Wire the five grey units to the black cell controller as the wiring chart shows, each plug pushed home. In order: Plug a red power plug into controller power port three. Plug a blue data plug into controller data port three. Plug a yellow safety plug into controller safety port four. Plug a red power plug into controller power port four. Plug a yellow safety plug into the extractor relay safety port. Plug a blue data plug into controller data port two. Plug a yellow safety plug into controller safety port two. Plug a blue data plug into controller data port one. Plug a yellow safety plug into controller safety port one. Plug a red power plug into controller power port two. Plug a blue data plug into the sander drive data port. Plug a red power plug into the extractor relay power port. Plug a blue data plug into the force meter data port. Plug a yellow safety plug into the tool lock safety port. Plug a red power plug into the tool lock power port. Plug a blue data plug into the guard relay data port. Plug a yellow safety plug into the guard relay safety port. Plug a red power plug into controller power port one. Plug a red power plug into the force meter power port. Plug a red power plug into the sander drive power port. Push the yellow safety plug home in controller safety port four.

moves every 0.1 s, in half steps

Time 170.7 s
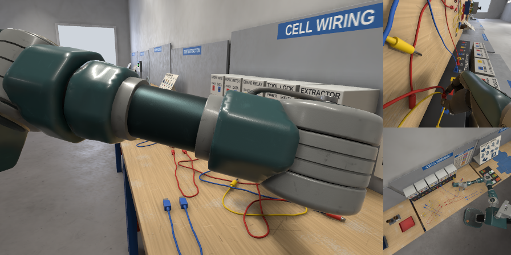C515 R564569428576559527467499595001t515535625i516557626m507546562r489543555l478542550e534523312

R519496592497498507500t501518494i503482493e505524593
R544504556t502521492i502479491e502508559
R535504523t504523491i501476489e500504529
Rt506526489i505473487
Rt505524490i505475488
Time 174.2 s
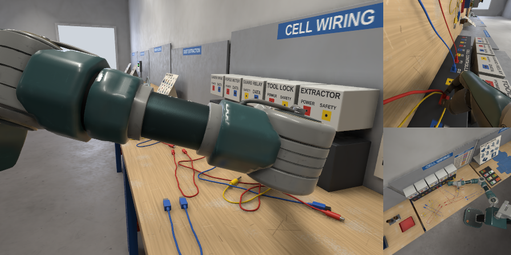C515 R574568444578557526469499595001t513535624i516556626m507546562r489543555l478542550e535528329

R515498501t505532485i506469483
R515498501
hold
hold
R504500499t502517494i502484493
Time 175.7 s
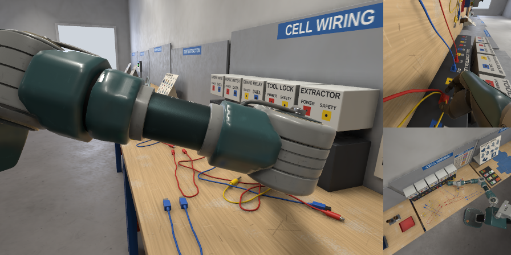C515 R574568445578557525470499595014t514526624i515567625m507544569r490541561l478540555e535528329

R494498499m500501503r500499504l500500503
Rm500500502l500500502
Rm500500503r500500501l501500501
hold
Rl501500501
hold
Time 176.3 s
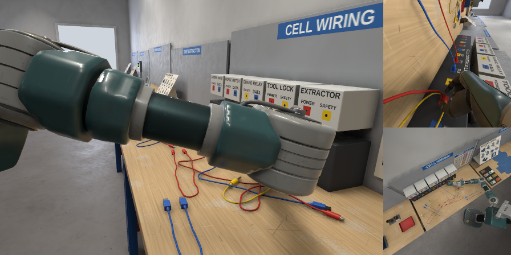C515 R574568445578557525470499595013t515527624i515567625m507544574r490540566l479539559e535528329

hold
R499502496496494503500
R499504496495488505500
R501502494497486507500
R501502494497486507500
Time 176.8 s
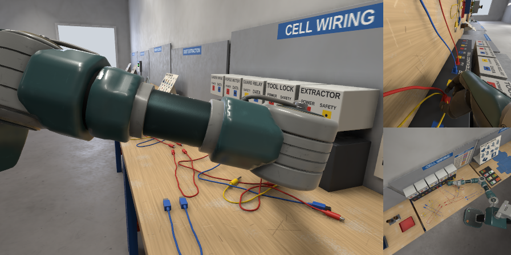C515 R574569444574560529463500593013t515527624i515567625m507544574r490540566l479539560e535526329

hold
R498498498
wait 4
R498498498
hold
hold
Rt500504500i500496500
hold
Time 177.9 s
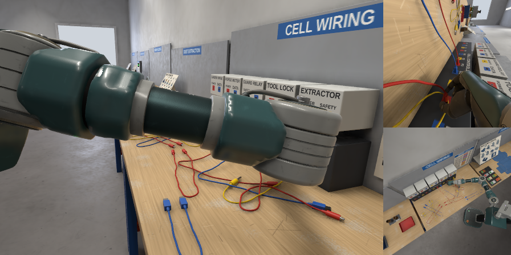C515 R575569444572562531460500592012t515528624i515566625m507544574r490540566l479539560e536524328

Rt500504500i500496500
Rt500504500i500496500
Ri500496500
Rt500503500i500496500
Rt500504500i500499500
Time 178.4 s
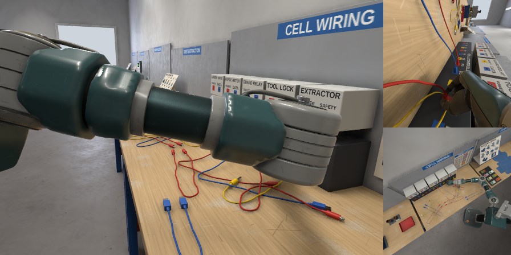C515 R575569444572562531460500592004t515534624i515560626m507544574r490540566l479539560e536524328

Ri500501500
Rt500502500i500501500
Rt501509497i502487496m500499499r500500499l500500499
Rt502520492i504476491m500500497r500500497l500500497
Rt504528486i506469485
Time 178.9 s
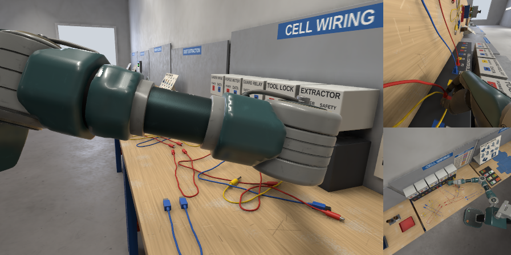C515 R575569444572562531460500592000t515537624i516559625m507544573r490540565l479539559e536524328

Ri506471486m500500497r500500497
Rt504528487m500500497r500500497l501501498
Rt503527487m500500497l501501498
Rm500500497r500500497l501501498
Rm500500497r500501497l500500498
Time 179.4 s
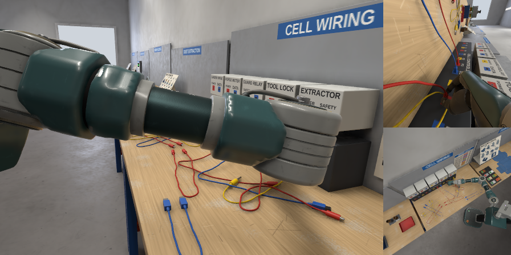C515 R575569444572562531460500592000t515538623i516558625m507544568r490540560l479540555e536524328

hold
R496498499500502500500m500500497r500501497l500500498
R496498501500506500500
R498498500500506498500m500500497r500501498l500501498
R502498500500504498500
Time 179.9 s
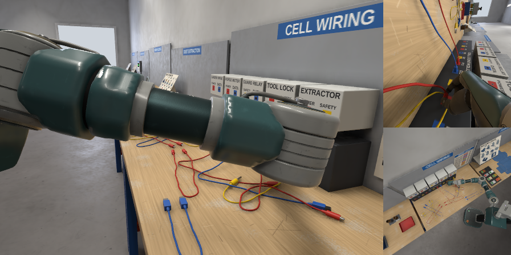C515 R575569444573562529463501593000t515538623i516558625m507544564r490541557l478541552e535525329

R506498499t502520492i504478490m500501498r500501499
R510498500t503521491i505476489r500501499l500501499
R512498500t503524489i505474487r500502499
R515498501t503527488i505471486
R516498501
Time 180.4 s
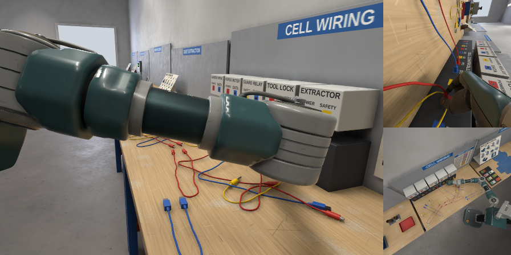C515 R575570444573562529463501593000t517537623i516558625m507545562r490543555l478542551e535525330

Ri506472486
Ri506471485
hold
hold
R504496499
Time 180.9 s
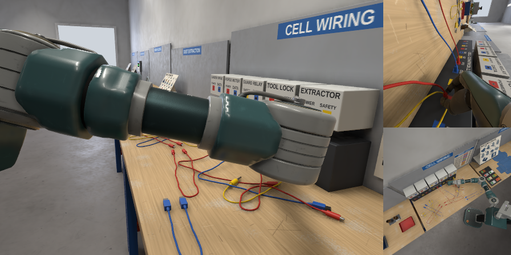C515 R575570444573562529463501593000t517537623i516557625m507545562r490543555l478542551e535525330

R496496499
R496494499500502502500
R498492498497502507500
R500492500496502509500
R500494500498502509500
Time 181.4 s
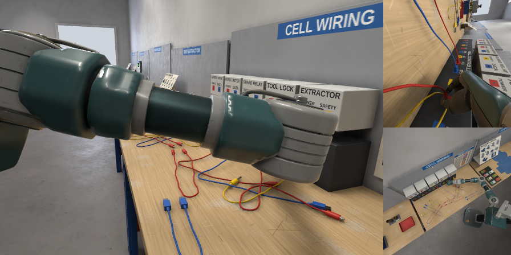C515 R575569444570566527464500593000t516537624i516557625m507545562r490543555l478542551e536525330

R500494500499500504500
hold
hold
hold
R500498498502500498500
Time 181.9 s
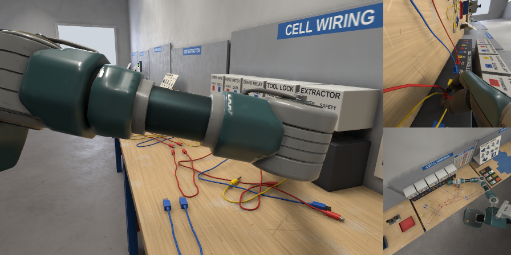C515 R575569444569567526464500593000t516537624i516557625m507545562r490543555l478542551e536524331

R498498498503500495500
R500500500503500493500
R504498499t503525489i505474488
R508498498t502521492i504478491
R512498500t502524490i505475489
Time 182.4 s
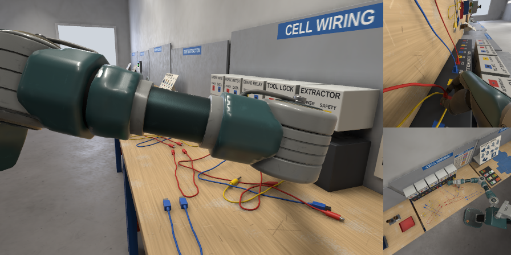C515 R575569444571565528464500593000t516537624i516557625m507545562r490543555l478542551e535525330

R515498501t502527488i505472486
R518498500t502528487i506471485
R518496500
R516496501
hold
